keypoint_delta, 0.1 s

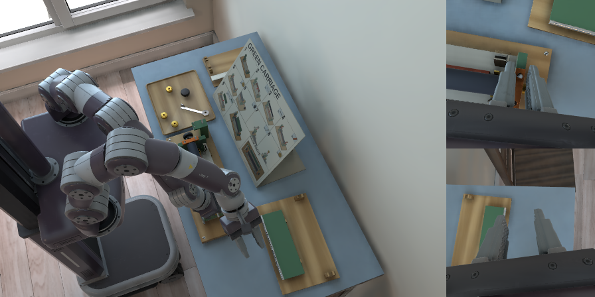R 49 1223 354, 32 80 -50, -84 0 -53, 38. L -37 1369 532, 46 87 18, 34 1 -94, 19. Base. Camera 1474, -2 88 47, 100 2 0

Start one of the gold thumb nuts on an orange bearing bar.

R500500501499499499499499499 L492468517504500494497500511
